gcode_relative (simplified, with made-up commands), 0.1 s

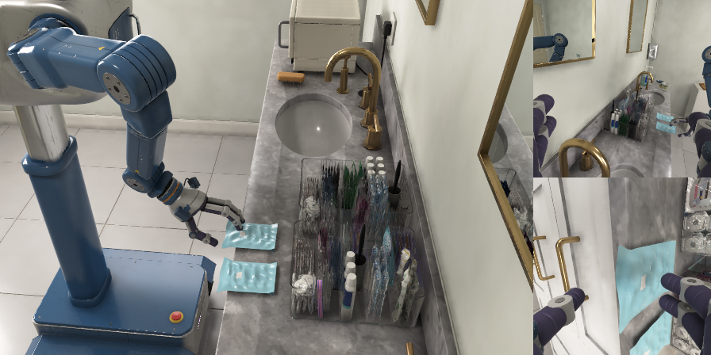R 458 -296 14, 72 -1 -69, 69 0 72, 74, tips 0 -46 146, 12 46 147, -12 45 147. L 626 341 423, 33 -94 -6, -94 -33 3, 126, tips 0 75 145, 12 -74 147, -12 -74 147. Camera 634 -1136 845, -7 78 -62, 100 9 0

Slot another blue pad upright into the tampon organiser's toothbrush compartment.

T1 G91 G1 X1.7 Y-0.7 Z0.7 A-1.0 B-1.6 C-0.7 S68.4
T1 M100 (index) 0.0 -2.4 0.0
T1 M100 (middle) 0.0 -3.0 0.0
